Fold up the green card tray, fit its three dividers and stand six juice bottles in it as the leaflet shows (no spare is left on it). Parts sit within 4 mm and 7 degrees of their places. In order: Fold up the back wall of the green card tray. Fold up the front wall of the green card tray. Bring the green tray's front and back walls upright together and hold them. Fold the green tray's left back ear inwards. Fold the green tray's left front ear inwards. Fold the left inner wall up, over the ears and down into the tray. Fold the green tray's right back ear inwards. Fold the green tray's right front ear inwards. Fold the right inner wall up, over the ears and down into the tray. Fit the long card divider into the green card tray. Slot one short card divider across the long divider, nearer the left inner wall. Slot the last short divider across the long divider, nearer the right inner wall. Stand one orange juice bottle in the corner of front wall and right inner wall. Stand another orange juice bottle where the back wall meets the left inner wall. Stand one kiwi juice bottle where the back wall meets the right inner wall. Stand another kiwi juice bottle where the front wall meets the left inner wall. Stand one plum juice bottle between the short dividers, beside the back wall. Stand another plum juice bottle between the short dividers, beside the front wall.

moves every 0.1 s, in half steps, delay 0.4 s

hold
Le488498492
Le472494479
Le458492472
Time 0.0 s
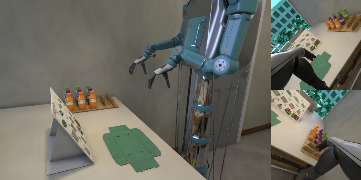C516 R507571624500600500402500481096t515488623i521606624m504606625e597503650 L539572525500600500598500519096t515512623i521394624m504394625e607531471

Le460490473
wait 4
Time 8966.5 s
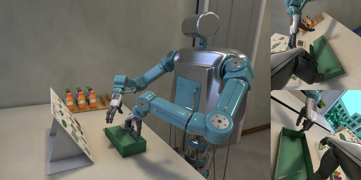C516 R477610488498600491476491403096t516464607i521630607m504630608e509583580 L502615455505600497572494431017t515476624i516431626m507457574e577577404

R478502500482476500500 L494516517499466502500
R475504505472488497500 L494524517501468503500
R473506509464496495500 L494528517500470504500e503520521
R473508509462498495500 L494532517500470504500
R473508509462498495500 L494532517500470504500
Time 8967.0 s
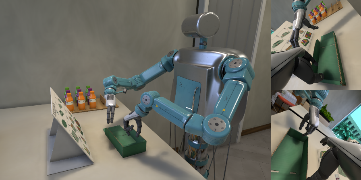C516 R472610486501599484508484402096t516464607i521630607m504630608e506579575 L501616459506600499591494459017t515476624i516431626m507457574e577582408

R472510511464498495500 L494532517501470503500
R472510511464498495500 L493532519500470504500
R471508508465498494500 L493534519500470504500
R477508506467500495500 L495530515501474503500
R480506504475500496500 L495522511499480502500
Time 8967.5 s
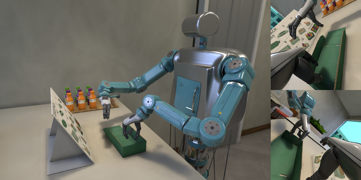C516 R465611487507589455513454412096t516464607i521630607m504630608e509584574 L499623464504600500599497486017t515476624i516431626m507457574e577588415

R487504503485500499500 L496514507499486502500
hold
hold
hold
hold
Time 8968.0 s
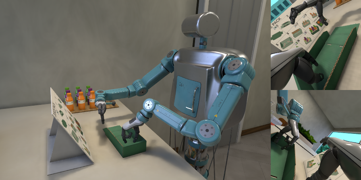C516 R459612488511571431511430430096t516464607i521630607m504630608e510586567 L498631468501600501599499510017t515476624i516431626m507457574e578593423

R502502501
R504502502
R504500502
hold
hold
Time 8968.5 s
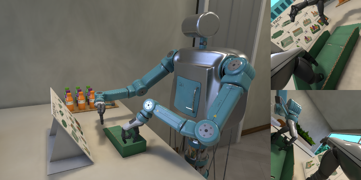C516 R458612488511569429511428431096t516464607i521630607m504630608e510586566 L497631469500600501599500513017t515476624i516431626m507457574e578594425

L500514500500498500500
L497526501500496500500
L499530502
L499526502
L500524500
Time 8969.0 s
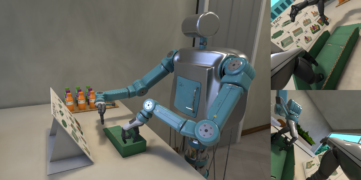C516 R459612488511570429511428431096t516464607i521630607m504630608e510586567 L497631469500600501599500513017t515476624i516431626m507457574e578594425

L502532501i500498500
R498502499 L504534500
Li499496500
Lt501498501
Lt501498500i500501500
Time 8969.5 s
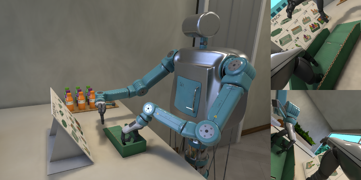C516 R459612488511570429511428431096t516464607i521630607m504630608e510586567 L497636469499600502599501515017t515476624i515433625m507457574e579595426

Lt501494499i501506499m500500498
Ri500499501m500499501 Lt502489498i502511498m500500497
Rt499504505i498494507m499485506 Lt502488498i502512498m500500497
Rt501511510i496490510m500442502 L505532498m500500497
Rt499519514i495482513m501421478 Lt502488498i500504499m500500497
Rt500519511i496483510m502433462 Lm500500497
Rt502514507i498485507m502467466 Lt503488499m500500497
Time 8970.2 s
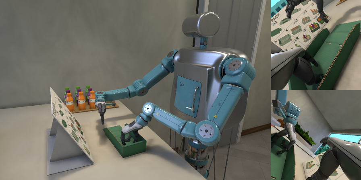C516 R459612488511570429511428431096t516464607i521630607m504630608e510586567 L496636469499600502599500515017t514477624i515433625m507457573e578595426

Rt501507503i499492504 Lm500500497
Rm501498494 Li500499500m500500497
Rt499501501m500499497 Lt503489498m500500497
R495506497t499509502i500489502 L499528493497498501500t502503501i498486503m499500508
R488514492t499512502i500488502 L498516490499498497500t503504501
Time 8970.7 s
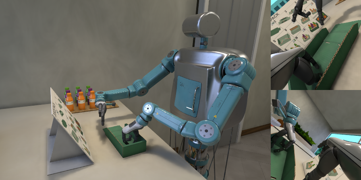C516 R459612488511570429511428431078t516485622i515610622m506546581e510586567 L497636469501600502599499514008t513473623i517444622m507456568e578595426

R487514489501498498500t500513501i500487501m500500499 L498510490500498496500i499489502
R494508495t500510500i500489494 Lt503504501i499489502m500500502
Ri500496499 Lt502504501i499488502m500500501
Ri500496495 L502510496497500501500i498487503
R498502499t500500497i500499497 Lt500503501i498487503
